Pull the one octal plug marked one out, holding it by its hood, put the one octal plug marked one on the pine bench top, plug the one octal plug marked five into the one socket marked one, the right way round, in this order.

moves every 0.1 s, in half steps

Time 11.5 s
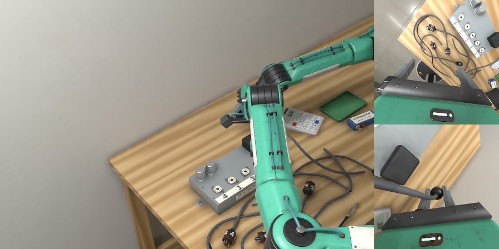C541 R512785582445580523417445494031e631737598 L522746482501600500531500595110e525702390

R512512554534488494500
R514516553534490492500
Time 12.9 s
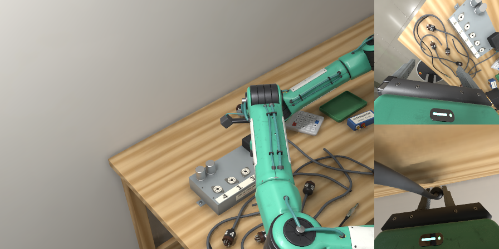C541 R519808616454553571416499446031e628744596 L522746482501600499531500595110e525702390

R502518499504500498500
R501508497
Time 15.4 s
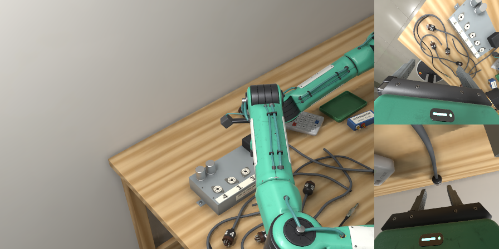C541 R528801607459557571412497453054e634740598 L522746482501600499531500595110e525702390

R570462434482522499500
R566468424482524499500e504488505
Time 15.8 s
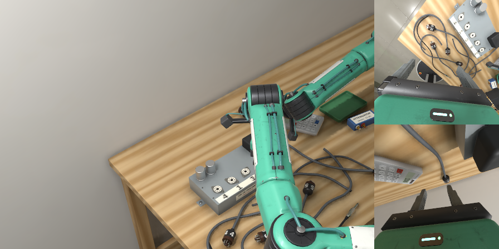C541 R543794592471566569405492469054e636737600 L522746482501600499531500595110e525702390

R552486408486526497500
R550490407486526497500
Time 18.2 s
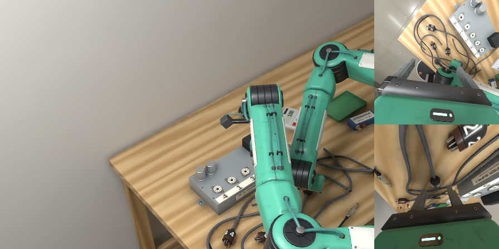C541 R558803516525581554409500542054e583727564 L522746482501600500531500595110e525702390

R507518506e496494495
R509536511e496492495
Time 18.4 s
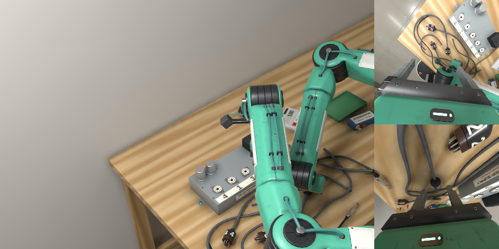C541 R559806517525580554409500542054e583727564 L522746482501600500531500595110e525702390

R508540514e499502498
R509536511498502501500
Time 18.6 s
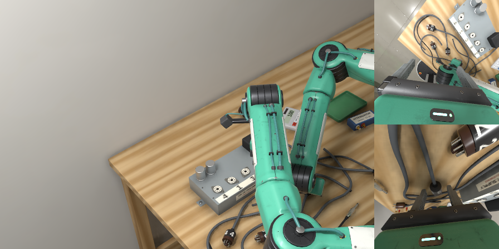C541 R560810518525581554409500542054e583726564 L522746482501600500531500595110e525702390

R508528508
R504516505
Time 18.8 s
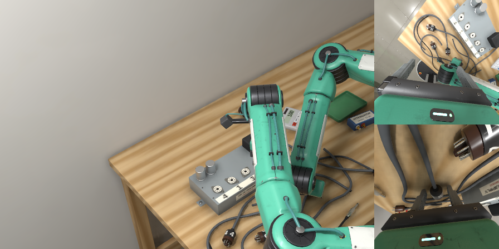C541 R560813519525581553410500543054e583728565 L522746482501600500531500595110e525702390

R503508503
hold
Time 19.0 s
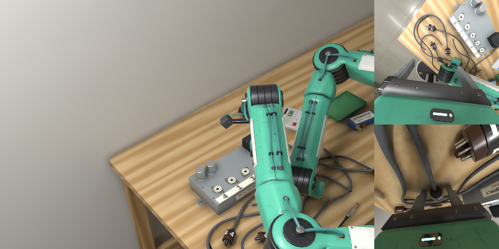C541 R560814519525581553410500543054e583729565 L522746482501600500531500595110e525702390

hold
R502498499501500502460
R502498499501500502460
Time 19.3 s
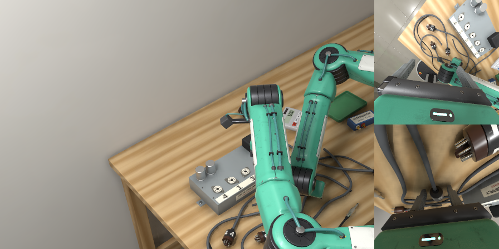C541 R560814519525581553410500543050e583729565 L522746482501600500531500595110e525702390

R502498499500500500460
R502498499500500500468
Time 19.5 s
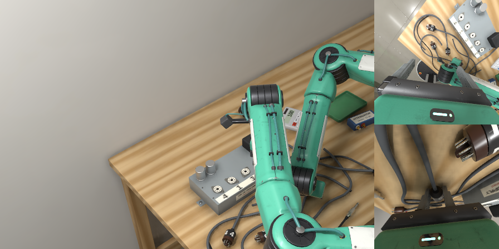C541 R560814519525581553410500543031e583729565 L522746482501600500531500595110e525702390

hold
hold
R510488519
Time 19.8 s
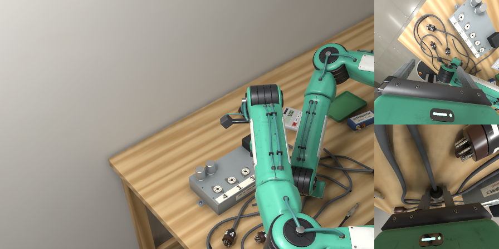C541 R560814519525581553410499543030e583729565 L522746482501600500531500595110e525702390

R522478541
R530472557497502503500
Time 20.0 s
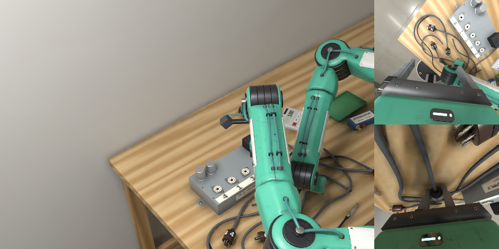C541 R562812524525581553410499543030e587727569 L521746482501600500531500595110e525702390

R533472568497502508500
R535474572493504514500e576468577
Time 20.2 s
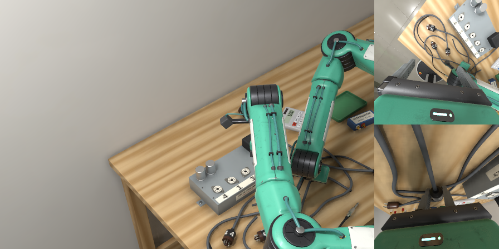C541 R566809531522583552410497544030e593724577 L522746482501600500531500595110e525702390

R533474568487506521500e588468576
R519470555484508524500
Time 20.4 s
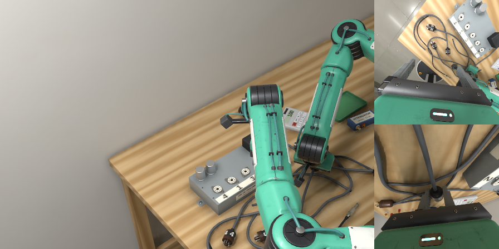C541 R569806539517587547411493546030e603720585 L522746482501600500531500595110e525702390

R503462538483508527500
R484454518482510529500
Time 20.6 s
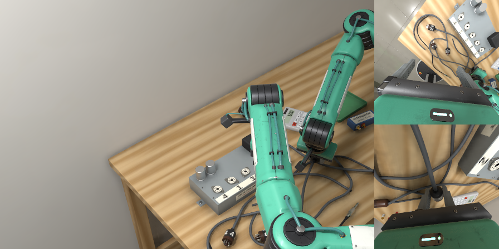C541 R570802543509591541414487549030e613718592 L522746482501600500531500595110e525702390

R467446503482510529500
R453442492479510528500
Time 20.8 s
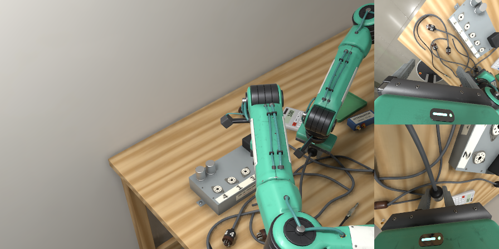C541 R566797544500594534418481554030e619716595 L522746482501600500531500595110e525702390

R443442483479510526500
R437448479479510526500
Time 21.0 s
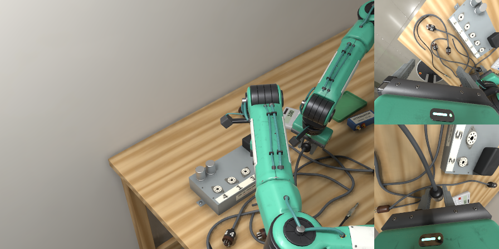C541 R560791543492596526422478558030e622714597 L522746482501600500531500595110e525702390

R430454478479510526500e503488501
R424458475477510527500
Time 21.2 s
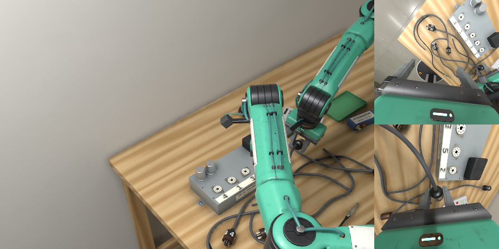C541 R552786541484597519427475563030e622713597 L522746482501600499531500595110e525702390

R421462473477510527500
R418468472476508525500
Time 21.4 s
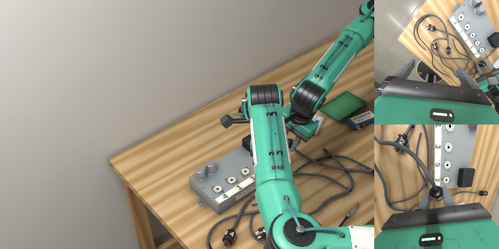C541 R544782538475596512432474568030e622713596 L522746482501600500531500595110e525702390

R417470472476508525500
R417472472474510526500
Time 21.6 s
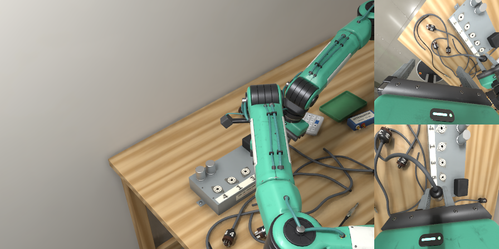C541 R534779535466594504436474572030e620714596 L522746482501600500531500595110e525702390

R417476472474510526500e478516490
R416480470473510524500e476518489
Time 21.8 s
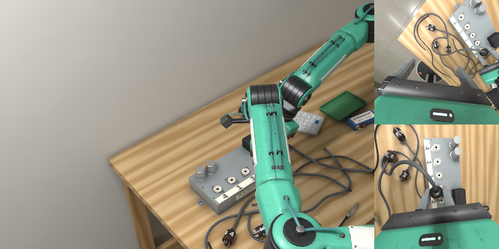C541 R525776532458591496441476577030e618716595 L522746482501600499531500595110e525702390

R417484472473510524500e473520488
R417490474473508524500
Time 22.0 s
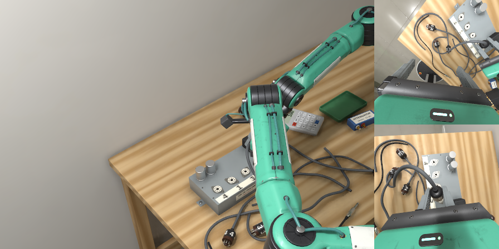C541 R516775529450586489446479581030e615717593 L522746482501600499531500595110e525702390

R422496474473508522500
R436512477470508521500
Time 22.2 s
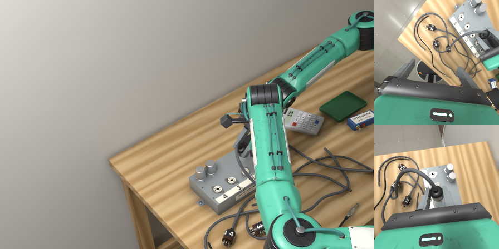C541 R507774527443580482450483585030e612721592 L522746482501600500531500595110e525702390

R452526483471508523500
R472544490473506522500
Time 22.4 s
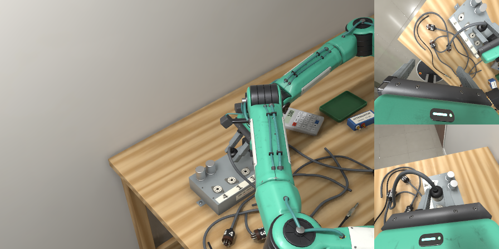C541 R501777525436573476454489588030e612726591 L522746482501600500531500595110e525702390

R489556494474506520500
R500560496476504515500
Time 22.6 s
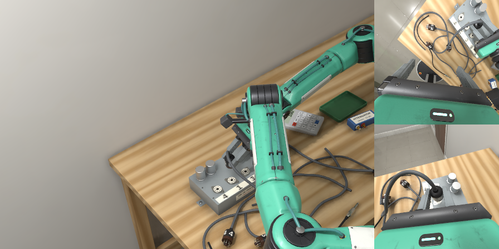C541 R499783525430565470456494590030e614733591 L522746482501600500531500595110e525702390

R506552498483502511500
R506530498492502506500
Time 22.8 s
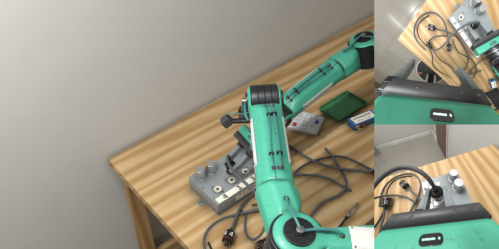C541 R499789525428560467457498590030e617739592 L522746482501600500531500595110e525702390

R503510497
hold
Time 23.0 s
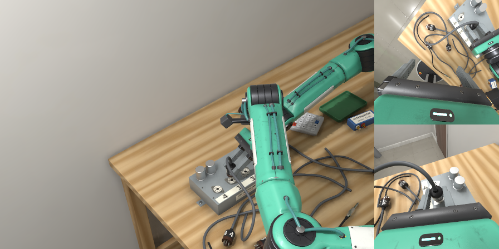C541 R499791525427559466457499590030e617740592 L522746482501600500531500595110e525702390

hold
hold
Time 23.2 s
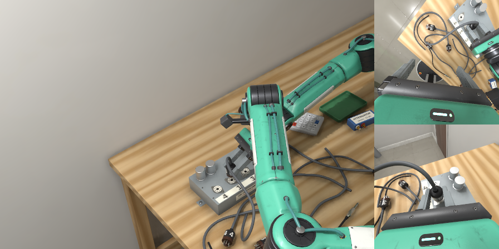C541 R499791525427559466457499590030e617740592 L522746482501600500531500595110e525702390

hold
R503498497
hold
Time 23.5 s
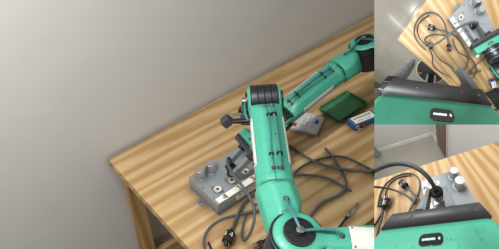C541 R500791525427560466457499590030e617740592 L522746482501600500531500595110e525702390

hold
hold
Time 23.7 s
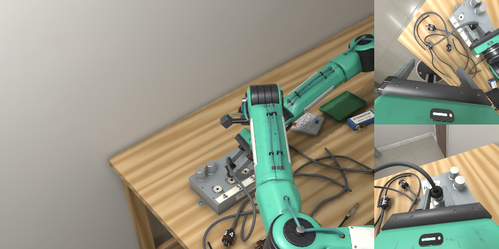C541 R500791525427560466457499590030e617740592 L522746482501600500531500595110e525702390

R501508497497500503500
R501518497496502506500e498514494
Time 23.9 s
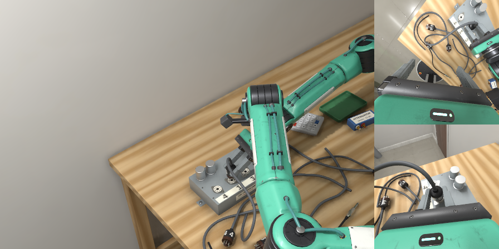C541 R500792525426558466457500590030e617741591 L522746482501600500531500595110e525702390

R499518498e498512494
R499512498
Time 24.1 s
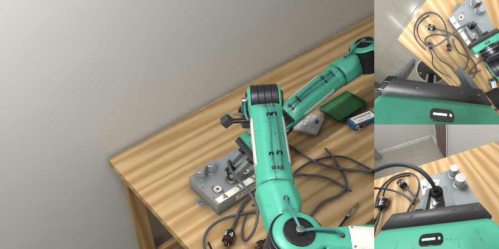C541 R499794525425557466458500591030e618742591 L522746482501600499531500595110e525702390

R501516497
R501522497
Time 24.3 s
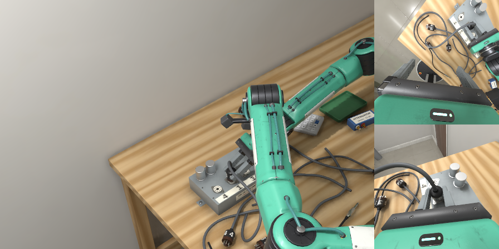C541 R499796525425557466458499591030e618743591 L522746482501600500531500595110e525702390

R501524497
R501530497
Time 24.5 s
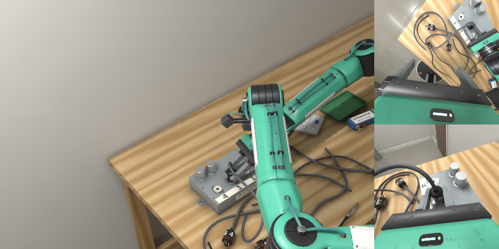C541 R499796525425556465458499591031e618744591 L522746482501600500531500595110e525702390

R501534497
R501538497
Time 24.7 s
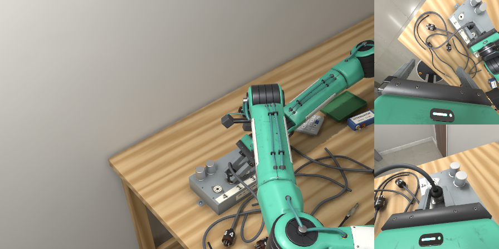C541 R499797525424555465458499591031e618745590 L522746482501600500531500595110e525702390

R501538497
hold
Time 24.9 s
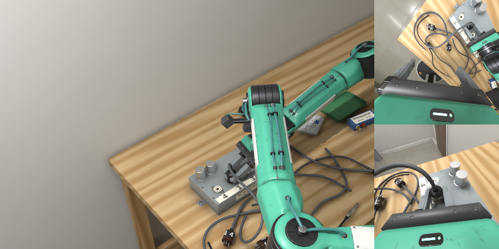C541 R499798525424555465458499591031e618746590 L522746482501600500531500595110e525702390

hold
hold
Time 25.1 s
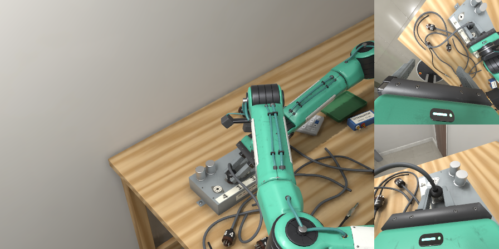C541 R499798525424555465458499591031e618746590 L522746482501600500531500595110e525702390

hold
R501510497501500497500
R501496497500500500500
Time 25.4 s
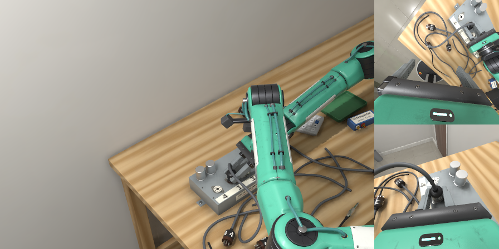C541 R499798525424554465458499591030e618746590 L522746482501600500531500595110e525702390

R501492497
hold
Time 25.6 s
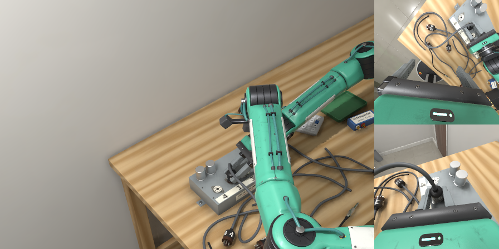C541 R499798525424555465458499591030e619746591 L521746482501600499531500595110e525702390

R501490497499500503500
hold
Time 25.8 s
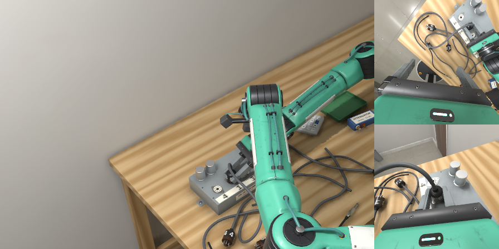C541 R499798525424554465458500591030e619747590 L522746482501600500531500595110e525702390

hold
R501492497501500502532
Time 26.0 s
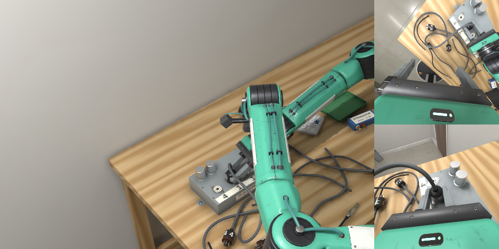C541 R499798525424554465458499591032e619747591 L522746482501600500531500595110e525702390

hold
hold
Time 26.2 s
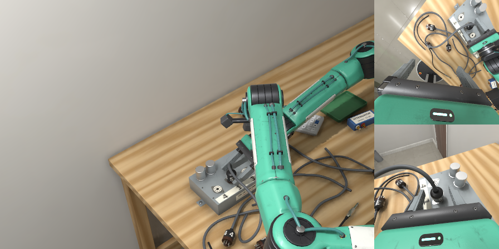C541 R499797525423554465458499591062e619746591 L522746482501600500531500595110e525702390

hold
R506498500
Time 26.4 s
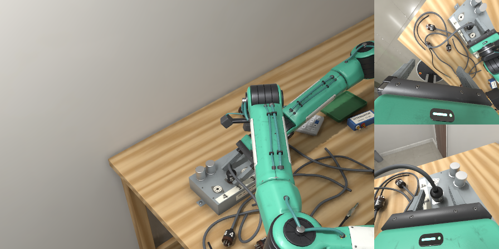C541 R499797525423554465458499591062e619747591 L522746482501600500531500595110e525702390

R522484506
R541466515
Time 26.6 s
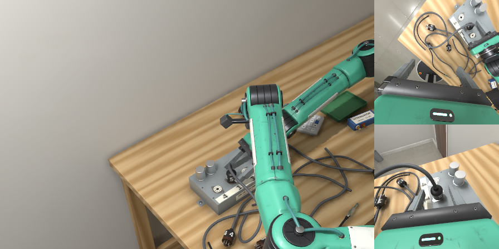C541 R502795526423554465458499591062e621746592 L521746482501600500531500595110e525702390

R550444520
R549430518
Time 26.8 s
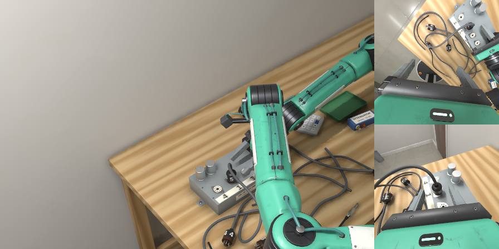C541 R508788529423554465458499591062e626743595 L522746482501600500531500595110e525702390

R539428514
R528436510
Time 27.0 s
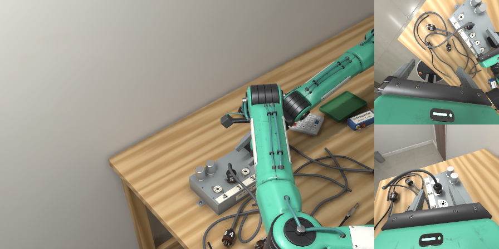C541 R512780530423554465458499591062e631738598 L522746482501600500531500595110e525702390

R514460503
R506484498
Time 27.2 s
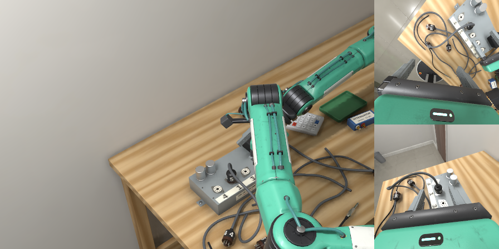C541 R513777531423554465458499591062e632736599 L522746482501600500531500595110e525702390

hold
hold
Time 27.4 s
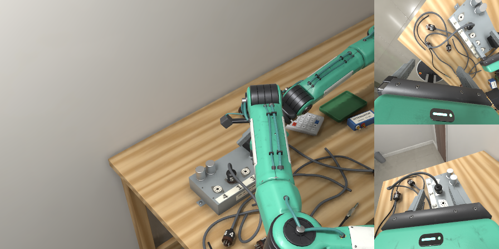C541 R513777531423554465458499591062e633735599 L522746482501600499531500595110e525702390

hold
hold
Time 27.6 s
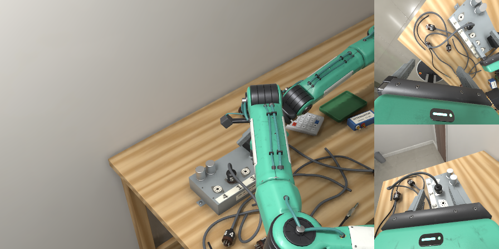C541 R513777531423554465458499591062e633735599 L522746482501600499531500595110e525702390

hold
hold
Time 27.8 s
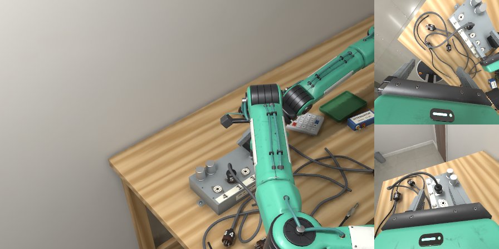C541 R513777531423554465458499591062e633735599 L522746482501600499531500595110e525702390

hold
